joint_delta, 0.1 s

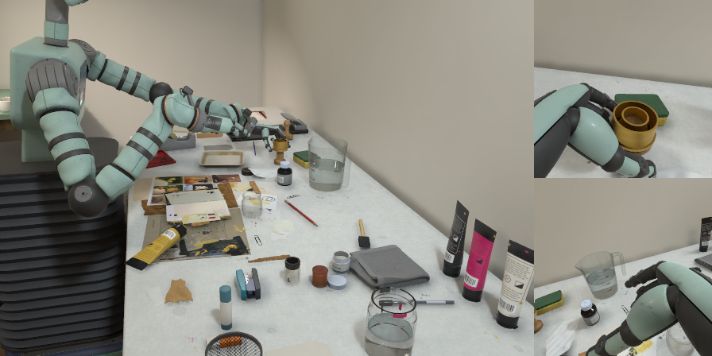R joints 18 39 8 130 60 -83 105, 519 -264 204, 47 67 -58, 82 -57 0, 59, tips 13 -9 104, 13 89 104, 6 36 62. L joints 68 19 -51 50 37 -31 104, 736 4 60, 29 -72 -63, -92 -38 1, 47, tips 13 1 104, 12 -79 106, 6 -37 60. Torso joints 198. Base. Camera 293 -1496 575, 24 90 -37, 97 -26 0

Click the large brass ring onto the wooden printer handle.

R500500500499500500500499t500500500i500500500m500501499 L501499500500500499500497t500498500i500501500m499500504 B500500500
